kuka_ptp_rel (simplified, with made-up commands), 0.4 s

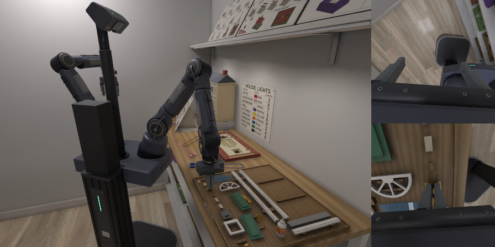R joints 81 18 -37 122 39 31 -2, -62 -495 917, 0 0 -100, -57 82 0, 4. L joints -6 -9 -4 99 -21 91 2, 321 310 1231, 0 0 -100, 0 -100 0, 110. Torso joints 588. Base. Camera -807 -672 1471, 89 34 -32, 34 -94 -3

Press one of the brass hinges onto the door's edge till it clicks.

R: PTP_REL {A1 -6.39, A2 -4.43, A3 -3.73, A4 -0.09, A5 -7.75, A6 2.13, A7 9.18}
R: GRIP(0.0)
